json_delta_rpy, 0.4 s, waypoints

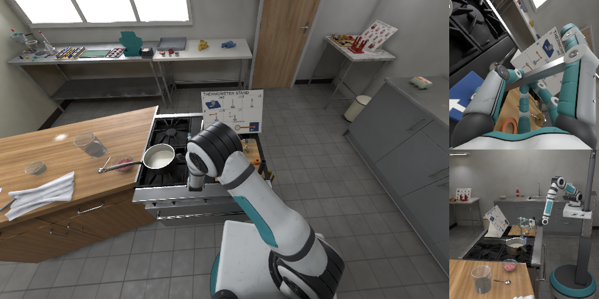R 560 428 192, 95 22 -20, 23 -97 4, 9, tips 0 -14 146, 90 -29 145, 6 10 145, -7 10 146, -89 -29 145. Base. Head 8 52. Camera 16 201 908, 61 8 -79, 14 -99 0

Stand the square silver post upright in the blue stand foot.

{"arm": {"position": {"x": 0.5, "y": 0.7, "z": -10.2}, "rotation": {"roll": 0.1, "pitch": 0.0, "yaw": -0.1}, "grip": 0.03, "thumb": {"thumb_x": -1.0, "thumb_y": 26.0, "thumb_z": -18.0}, "index": {"index_x": -0.2, "index_y": 0.1, "index_z": 0.1}, "middle": {"middle_x": -5.0, "middle_y": -19.0, "middle_z": -12.0}, "ring": {"ring_x": 8.0, "ring_y": -21.0, "ring_z": -14.0}, "little": {"little_x": -0.5, "little_y": 0.0, "little_z": -0.7}}, "base": {"forward": 0.0, "left": 0.2, "turn_left": 0.0}, "head": {"pan": -0.2, "tilt": 0.0}}
